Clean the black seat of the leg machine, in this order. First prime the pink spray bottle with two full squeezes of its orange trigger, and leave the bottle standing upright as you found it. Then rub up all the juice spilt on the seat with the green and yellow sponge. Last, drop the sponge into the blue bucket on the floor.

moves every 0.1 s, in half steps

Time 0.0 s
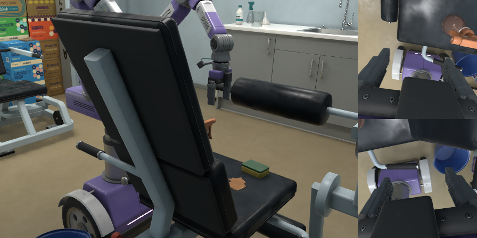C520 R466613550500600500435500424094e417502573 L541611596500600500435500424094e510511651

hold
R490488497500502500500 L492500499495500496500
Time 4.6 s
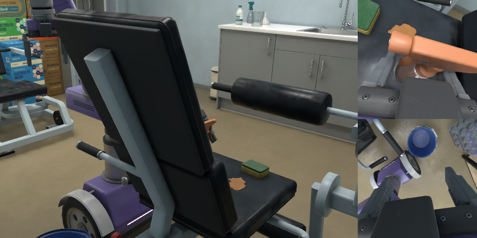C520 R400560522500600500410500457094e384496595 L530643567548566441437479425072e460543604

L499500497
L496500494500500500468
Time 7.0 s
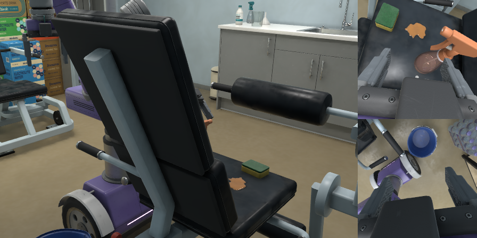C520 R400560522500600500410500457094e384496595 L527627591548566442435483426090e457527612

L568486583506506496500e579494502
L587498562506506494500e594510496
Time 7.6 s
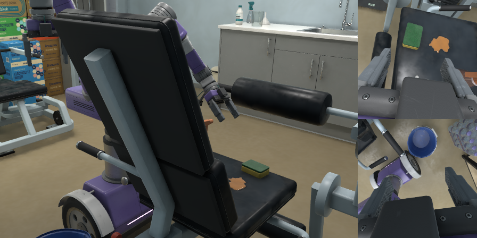C520 R400560522500600500410500457094e384497595 L556630596549568444430493429090e482532611

L578530426506504494500e534546486
L575530423506504496500e535546488
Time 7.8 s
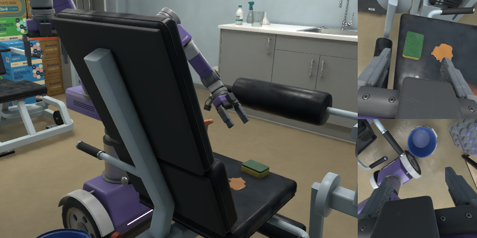C520 R400560522500600500410500457094e384497595 L564634588549568445428496431092e486537610

L572526427506504496500e538542493
L559524439506504496500e533538496
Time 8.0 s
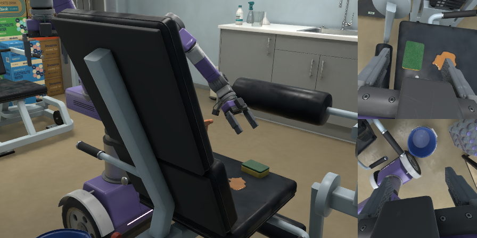C520 R400560522500600500410500457094e384497595 L570636583549568446427498432093e490541609

L543518451e526530498
L522510471501502498500
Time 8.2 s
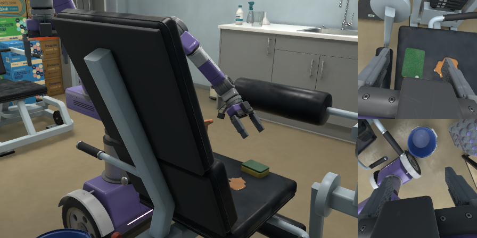C520 R400560522500600500410500457094e384496595 L576638577549568446426500432093e493545609

L506502489
hold
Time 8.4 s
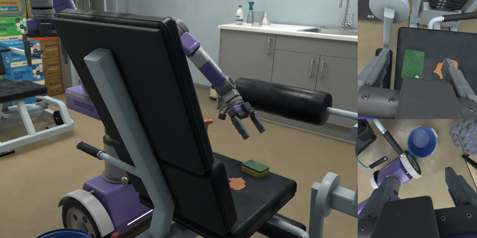C520 R400560522500600500410500457094e384496595 L576638576549568446426500433093e494546609

hold
L501500498
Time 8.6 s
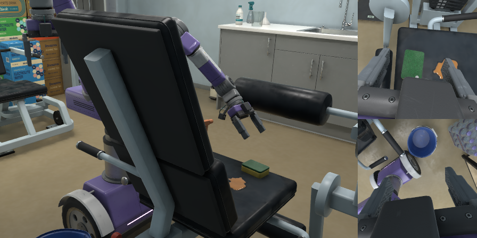C520 R400560522500600500410500457094e384496595 L576638576549568446426500433093e494545609

hold
R500504500 L500504500
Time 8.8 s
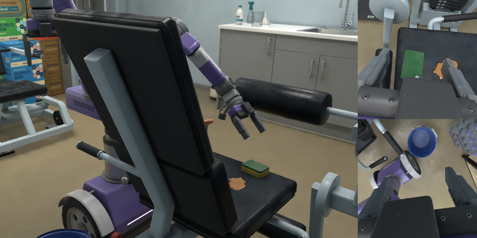C520 R400560522500600500410500457094e384496595 L576638576549568446426500433093e494546609

R500516500e501516498 L500516500e498516499
R500532500e501534498 L500532500e496532499
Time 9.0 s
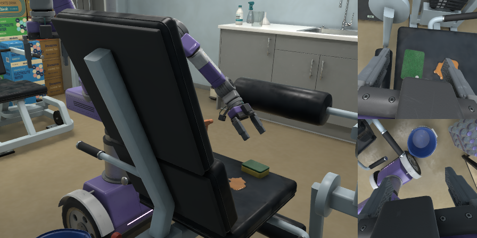C520 R400563522500600500410500457094e384497595 L576641576549568446426500433093e494547609

R500546500e501544498 L498546499e498546499
R500552500e501544498 L500554500e501550498
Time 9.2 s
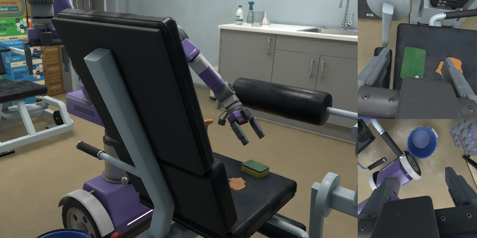C520 R400568522500600500410500457094e384502595 L576646576549568446426500433093e494552608

R500548500e501544498 L500550500e501548498
R500544500e501544498 L500544500e500542500
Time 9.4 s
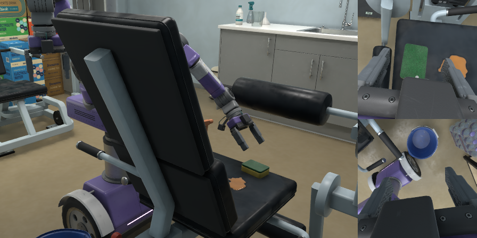C520 R400573522500600500410500457094e384507595 L576651576549568446426500433093e494557608

R500542500e501542498 L500542500e498540499
R500540500e501542498 L500542500e500540500
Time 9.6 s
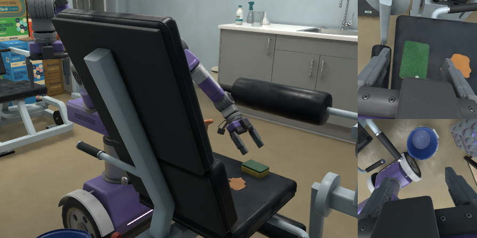C520 R400577522500600500410500457094e384511595 L576655576549568446426500433093e494562608

R500540500e501542498 L500540500e498540499
R500534500e500542500 L500534500e497534501
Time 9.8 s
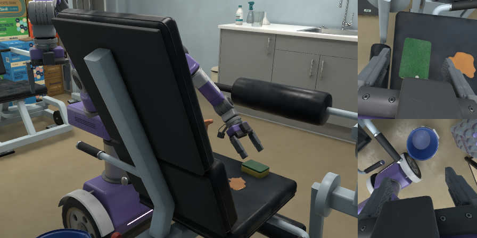C520 R400582522500600500410500457094e384516595 L576660576549568446426500433093e494566608

R500522500e500534500 L500520500e497522503
Re500516500
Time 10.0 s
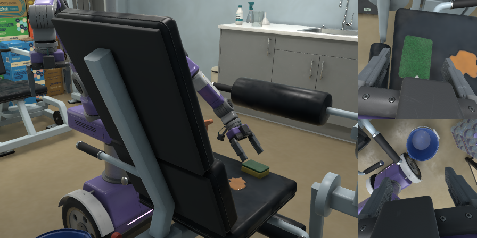C520 R400584522500600500410500457094e384520595 L576662576549568446426500433093e494569609

R500500500
hold
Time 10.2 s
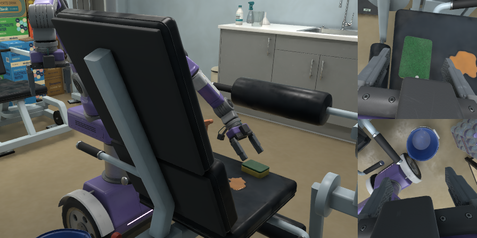C520 R400584522500600499410500457094e384520595 L576661576549568446426500433093e494569609

hold
hold
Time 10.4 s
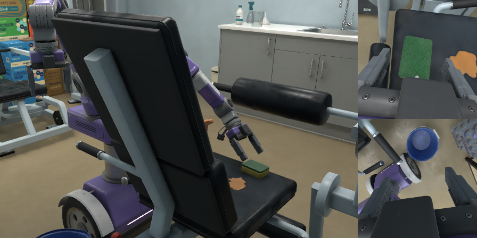C520 R400584522500600500410500457094e384520595 L576661576549568446426500433093e494569609

L504518495500498500497
L507532490500498500490
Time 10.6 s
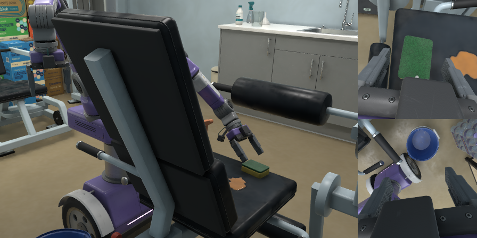C520 R400584522500600500410500457094e384520595 L577664575550568446427500432093e494570608

L508542488
L511538487500498500485
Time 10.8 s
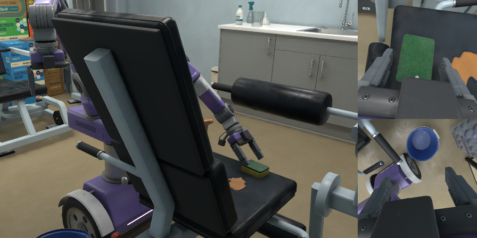C520 R400584522500600500410500457094e384520595 L578668574550568446427500432078e495574608

L510536489
L509530490
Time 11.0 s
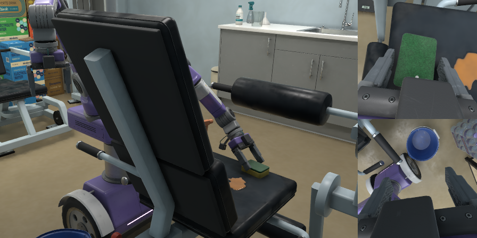C520 R400584522500600500410500457094e384520595 L579672573550568446427500432078e497577607

L506518496
hold
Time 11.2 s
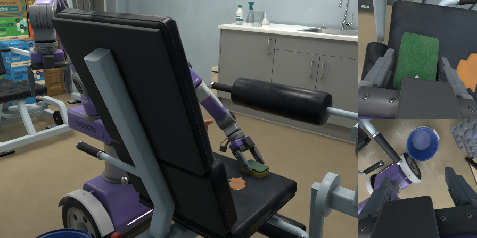C520 R400584522500600500410500457094e384520595 L579673572550568446427500431078e498579607

hold
L500500500500500500461
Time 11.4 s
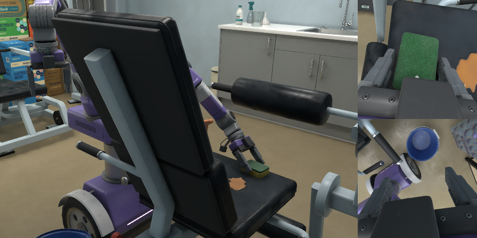C520 R400584522500600500410500457094e384520595 L579673572550568446427500431078e498580607

hold
hold
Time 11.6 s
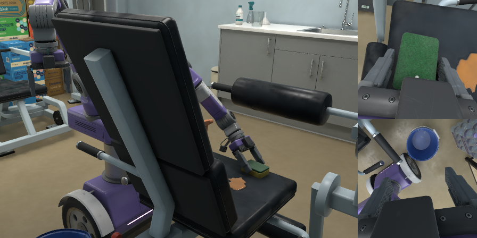C520 R400584522500600500410500457094e384520595 L579673572550568446427500431072e498580607

hold
hold
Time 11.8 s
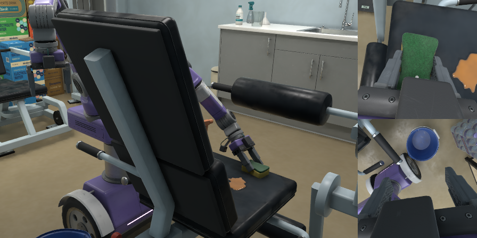C520 R400584522500600500410500457094e384520595 L579673572550568446427500431046e498579607

hold
hold
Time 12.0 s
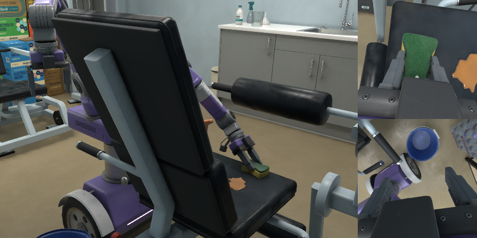C520 R400584522500600500410500457094e384520595 L579673572550568446427500431043e498579607

hold
L498502499502502501500
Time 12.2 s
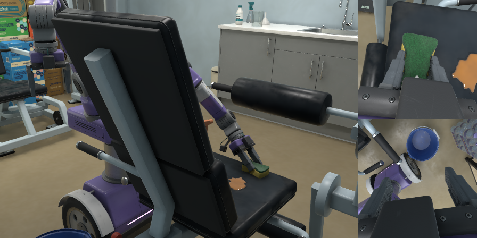C520 R400584522500600500410500457094e384520595 L579673572550568446427500432043e498579607

L497496497502508501515e502500501
L499486491500518500500
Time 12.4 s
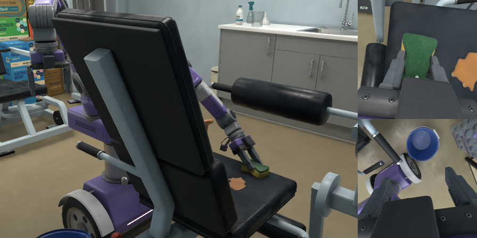C520 R400584522500600500410500457094e384520595 L579672572549568446426500433043e498579607

L497478484500528500500
L498474480500534500490
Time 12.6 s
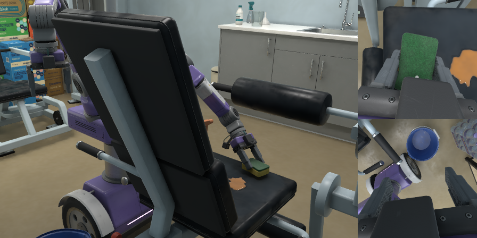C520 R400584522500600500410500457094e384520595 L579669570541568440418500443059e500578609

L495478475500536500490
L495486469500538500490e527508513
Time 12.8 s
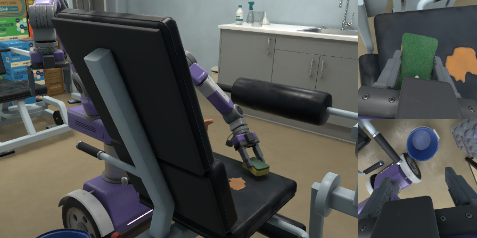C520 R400584522500600500410500457094e384520595 L578667567533568435411500455048e503576611

L495494463500538500490
L495502463500538500500
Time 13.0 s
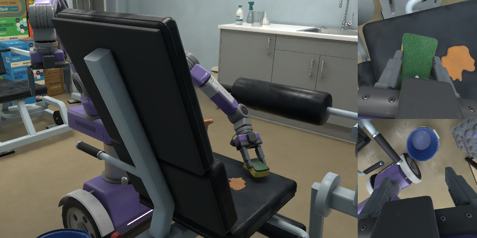C520 R400584522500600500410500457094e384520595 L578667564526568432406500465051e506578612

L496502461500538500500
L496502461500538500500
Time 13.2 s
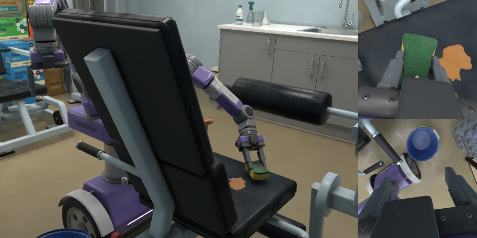C520 R400584522500600500410500457094e384520595 L577667559513568428402500482046e509582613

L496502461500538500500
L495504465499536502500
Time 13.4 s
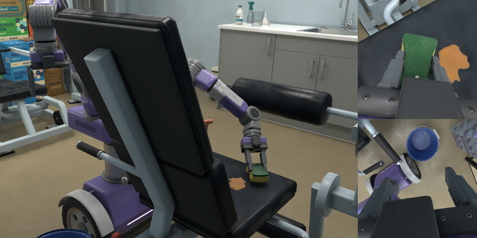C520 R400584522500600500410500457094e384520595 L577668554503569427400500496046e513586615

L495512469499528502496
L498522472498518499500
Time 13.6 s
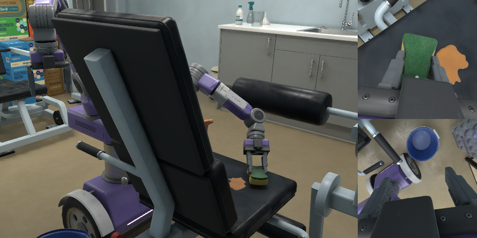C520 R400584522500600500410500457094e384520595 L576669551496568427400500505045e517592618

L499530477498508499500
L500534481
